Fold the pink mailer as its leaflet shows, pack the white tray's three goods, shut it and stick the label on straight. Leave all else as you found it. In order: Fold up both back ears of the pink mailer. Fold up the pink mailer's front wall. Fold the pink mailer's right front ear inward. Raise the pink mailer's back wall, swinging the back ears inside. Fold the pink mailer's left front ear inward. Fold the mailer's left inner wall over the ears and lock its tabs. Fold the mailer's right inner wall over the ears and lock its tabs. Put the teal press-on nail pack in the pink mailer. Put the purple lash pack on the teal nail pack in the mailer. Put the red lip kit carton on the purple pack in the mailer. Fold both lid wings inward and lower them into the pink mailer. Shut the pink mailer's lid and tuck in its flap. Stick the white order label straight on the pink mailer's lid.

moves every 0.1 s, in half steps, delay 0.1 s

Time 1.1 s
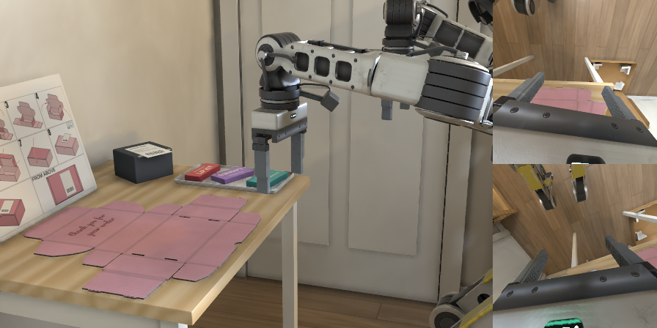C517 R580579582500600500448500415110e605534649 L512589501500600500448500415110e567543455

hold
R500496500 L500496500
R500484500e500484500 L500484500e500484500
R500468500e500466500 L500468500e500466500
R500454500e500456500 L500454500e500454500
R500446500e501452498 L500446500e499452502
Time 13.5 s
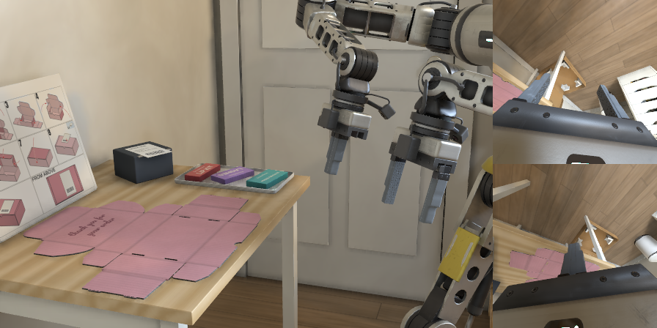C517 R539600544475596489540499408000e539524618 L563600489474596489540500408090e620554438

hold
B503500505
B509500514
B518500527
B526501539
L500502497 B532502549
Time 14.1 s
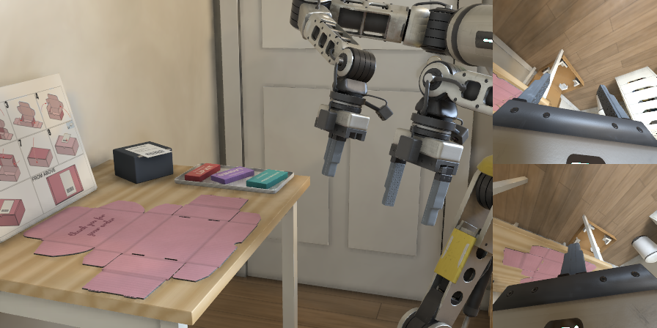C517 R536599539475596487543499410000e534524612 L562599485475596488543500410090e622554436

R500500497 B538502558
B543502566
B547503572
R500502497 L501500498 B550504576
B551504578
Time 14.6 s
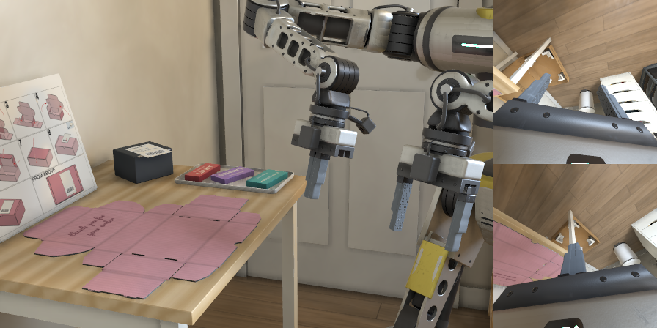C517 R525599505479596482562499422000e506524576 L562600458478596483562500422090e631554423

B551504579
B550503577
L500500500 B548503573
B544503567
B539503560
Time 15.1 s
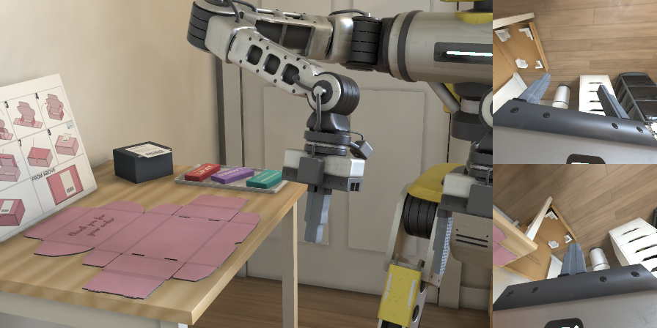C517 R522600458485596477582499442000e484524521 L571600424484596477582500442090e647554411

B533502551
R500498503 B526501541
L499500502 B519500530
B512500518
R499500502
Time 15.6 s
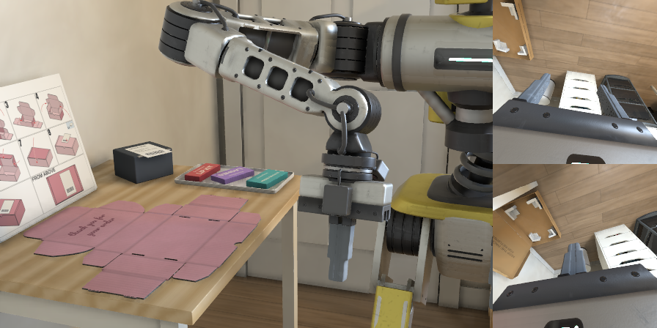C517 R527600430489596475591500458000e478524485 L581600405488596475591500458090e659554405

L499498502 B501500496
B500500488
R499500502 B502500481
B503500474
L498500499 B505500467
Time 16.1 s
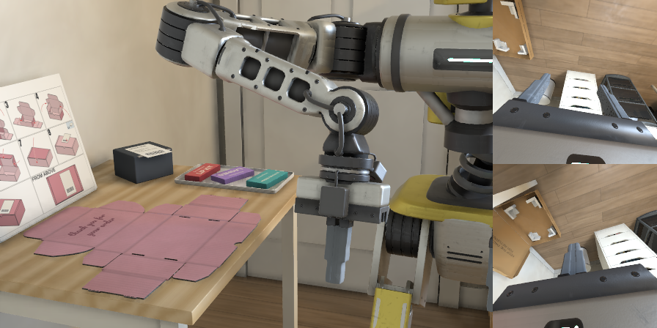C517 R525600431488596475590499456000e477524487 L579599404488596475590500456090e656554403

L497500500 B506500460
B506499454
R499500502 B506499449
B507500443
B508500437
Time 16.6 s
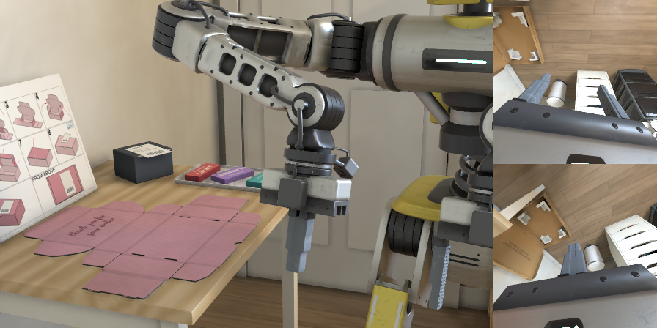C517 R512600440485596477582499443000e473524503 L561599406484596477582500443090e637554393

B509500432
L499500502 B509499429
B509499425
B510499421
R499500502 B510499419
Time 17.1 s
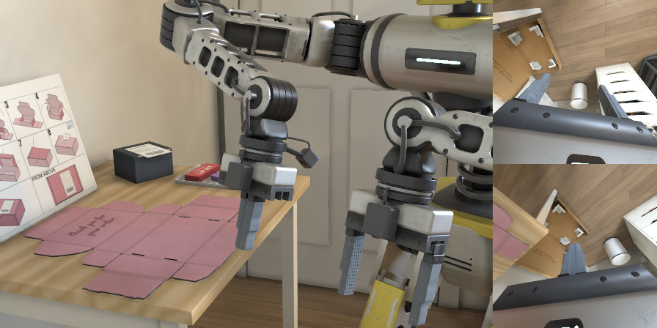C517 R494600460479596482565499424000e473524531 L533599414479596482565500424090e603554382

B510499417
B511499415
B511500414
B511500415
L500500500 B510499415
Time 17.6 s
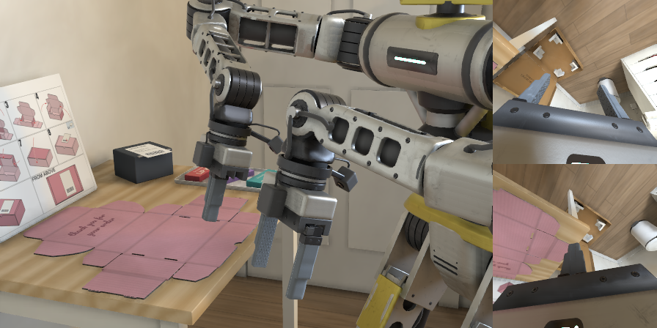C517 R481600490475596489538499408000e482524563 L504600434474596489538500408090e560554382

B510499416
B510499418
B510499420
B510499423
R500500500 B510500426
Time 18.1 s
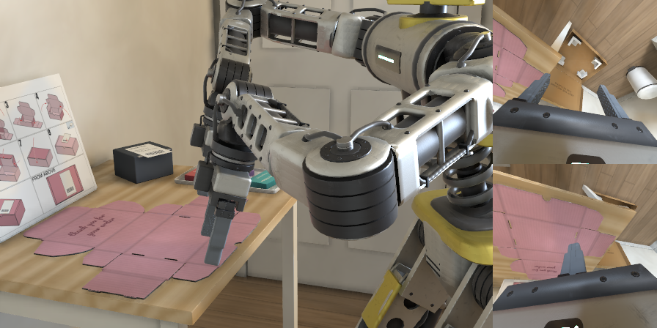C517 R477600521472596497508499400000e501524591 L482600461472596498508500400090e520554394

B509500430
B508499435
B507499440
R500500500 B507500445
B506500451
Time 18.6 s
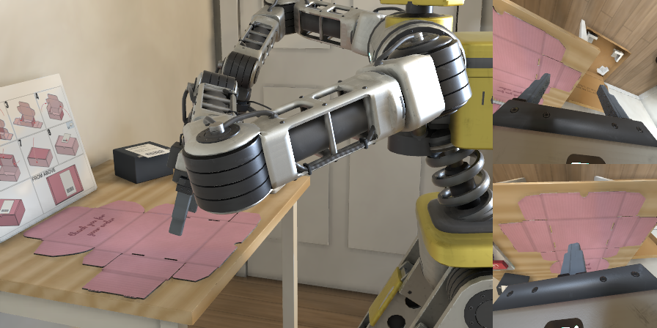C517 R481600547473596504483499401000e522524609 L471600488473596505483500401090e491554414

L500500497 B505500457
B505500464
B504500471
R498500499 B503500478
B502500484
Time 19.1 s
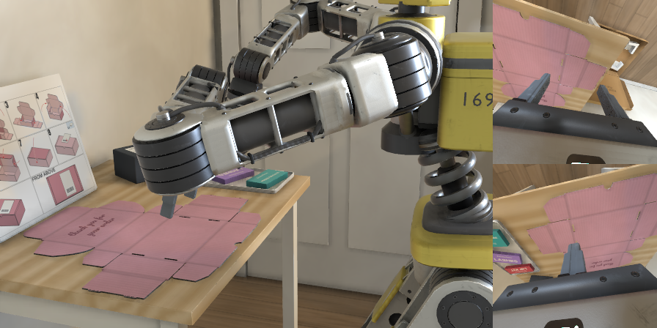C517 R487600562474596508468499405000e537524616 L467600505474596509468500405090e476554428

R500500497 L501500498 B501500491
hold
hold
hold
hold
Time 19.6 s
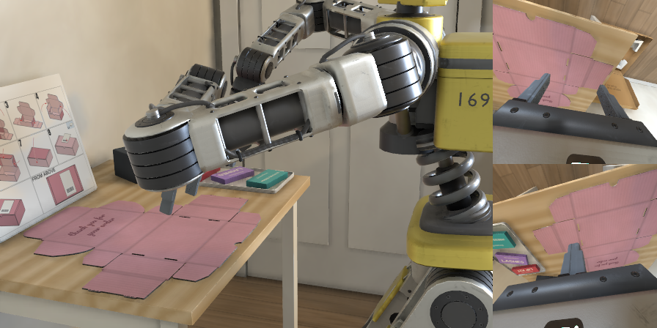C517 R488600564474596509465499406000e540524617 L467600508474596510465500406090e473554431

R470518530498500493500 L457518501498500493460
R440538559494500485500 L418538501494500485460
R425548573494500482500 L397548502491500482460
R427546572493500484500 L398544503493502484460
R428542573493500484500 L399542502494500485460
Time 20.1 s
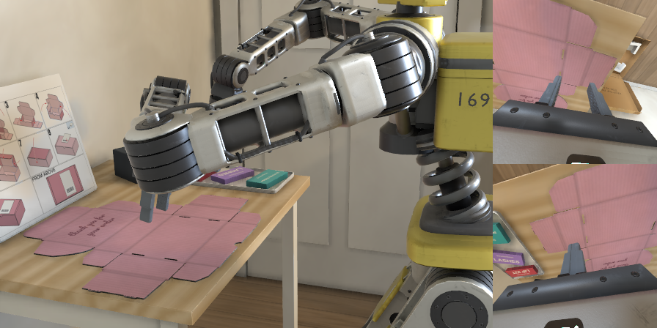C517 R478606574482598506465500406000e538529617 L453606508482598506465500406050e473556433

R428544573494500485500e458534470 L401544503496500483460
R433544567496500486500 L408544504494500485500
R439542561496500486500 L415544502493502486476
R454554545496500489500 L439554501495502491500
R471570528500500494500 L462566502498500496500
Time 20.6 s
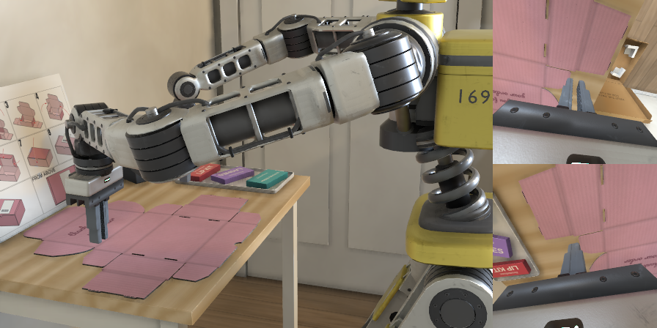C517 R460618592497600501465500406000e528539608 L428618508498600501465500406003e471557449

R487556512501500498500 L483554501
R496524505 L494526500500500500500
hold
hold
R498516499 L502514504
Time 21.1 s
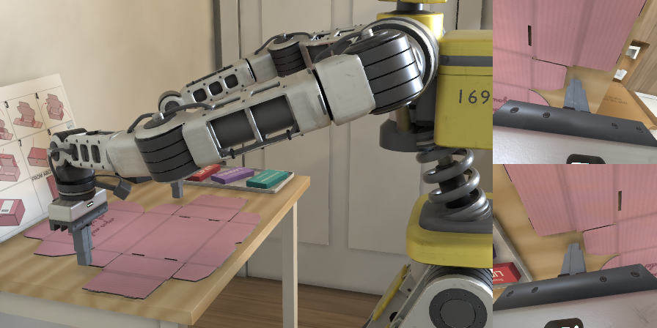C517 R456628596500600500465500406000e523548602 L423628508500600500465500406000e472560457

R497528495 L502528507
R495522488 L504522511
R494506485 L505506512
L504500511
R502502491 L503500503
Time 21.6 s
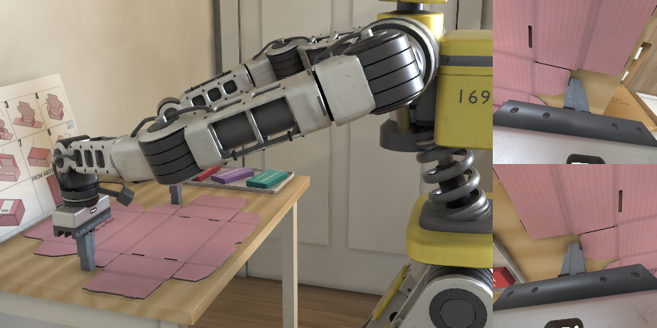C517 R455632594500600500465500406000e522550600 L424632511500600500465500406000e473562460

R519502487 L521500494
R541502482 L541502485
R555502478 L552500481
R552500478 L552500481
R531490485 L533488489
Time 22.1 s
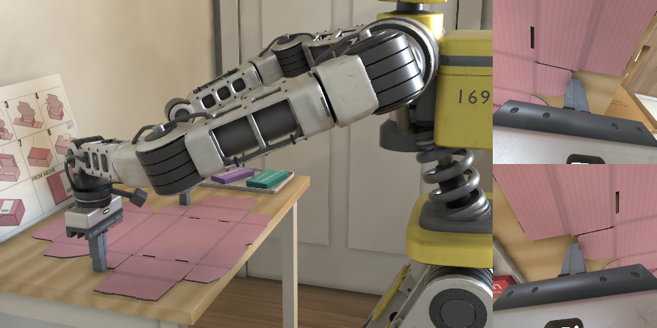C517 R462632591499600501465501406000e527548606 L431632508500600500465500406000e473564451

R511478491e504480508 L513476500
R498464490e496474502 L502464510
R493460486 L504460517
R490458478 L508458525
R488462471 L511462530
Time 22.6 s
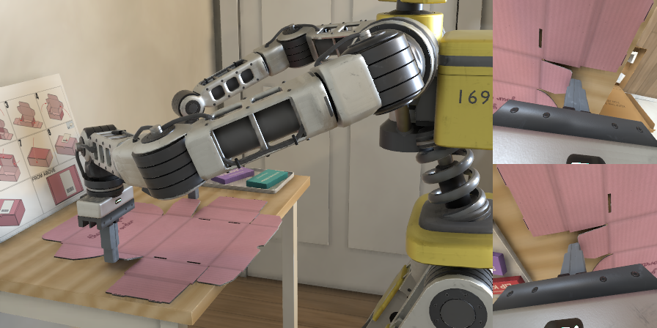C517 R466626588500600501465501406000e529543609 L436625508500600500465500406000e473562447

R490476478 L509478523
R495494491494500500500 L502496510504502498500
R504512514479500506500 L493514486521502491500e504504464
R511528530463500513500 L487528468537500484500
R511546530456500518500 L486544470543500484500
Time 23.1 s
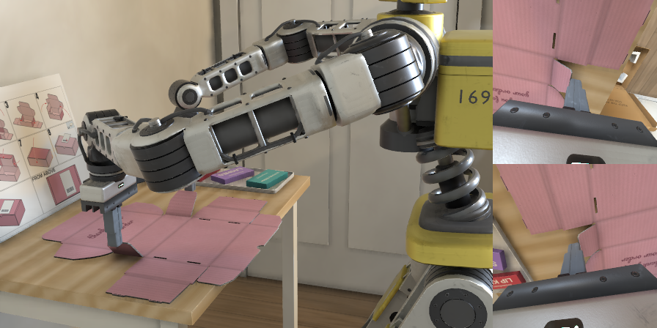C517 R465621585499600495465495407000e530542610 L437621510502600505464506407000e473560446

R506554521459500518500 L491552482540500487500
R502538510475500511500 L495538491526500491500
R499514504
L499500502
hold
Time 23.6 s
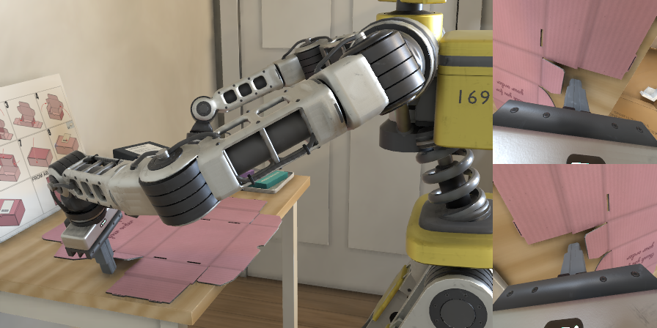C517 R466630590488594468467466412000e540552616 L435630506512594532467535412000e477567436

R501500498 L500500503
R498500490 L504500511
R493500484 L507502519
R493500486 L506502515
R497498495 L503498505
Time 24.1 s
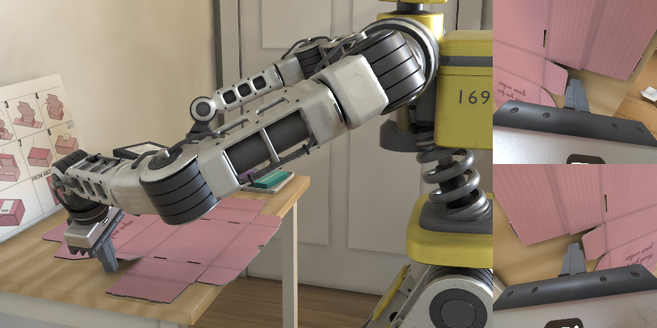C517 R466630588488594468467466412000e539552616 L435630508512594532466534412000e477567438

R498486493 L503486505
R496474486e496482502 L505474512
R492470478e493478499 L506470521
R489472473 L511472527
R484472457 L516472543
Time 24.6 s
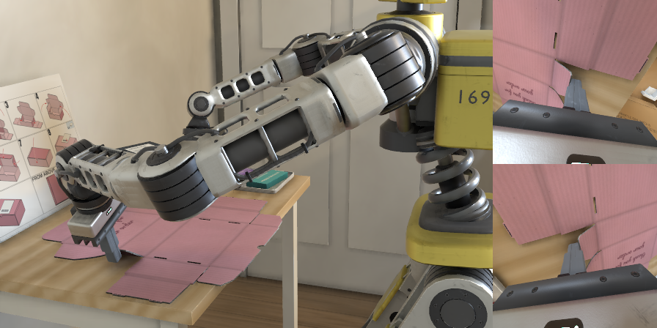C517 R465626585488594469467466412000e538549616 L436626511512594532467534412000e476566438

R478474445 L520474554
R476486438 L524486562
R476504438 L524504562
R478526445 L522526555
R482542456 L517540545
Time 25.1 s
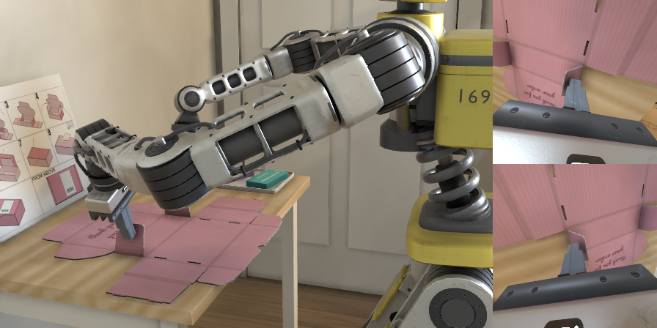C517 R459622571488594468467466412000e531548610 L442622525512594532466534412000e475566447

R489540473e485518477 L511540527
R497530487e490510487 L505530512
R498516496 L502516504
R502502501 L500502497
R506470515 L494470485
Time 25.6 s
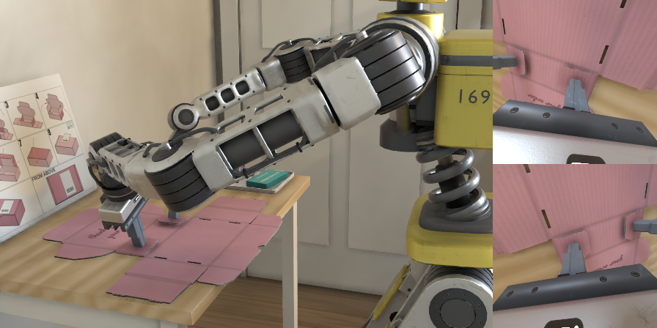C517 R457629565488594468467466412000e527552605 L444629531512594532467534412000e476569453

R512438529501500498500 L490438471497500500500e486468467
R531418531514502496500 L502416457486500507500
R543422523526500491500 L517420452475500511500
R532450514519500493500 L514450468481500507500
R513482506508500496500 L505484488
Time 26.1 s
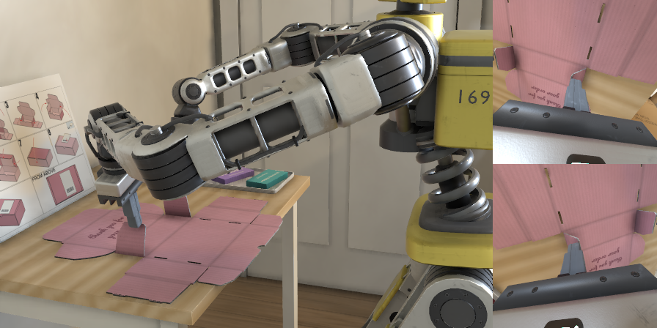C517 R463614570491597477466476409000e531541611 L445614523508597523465525410000e473561446

hold
hold
hold
hold
L500500500
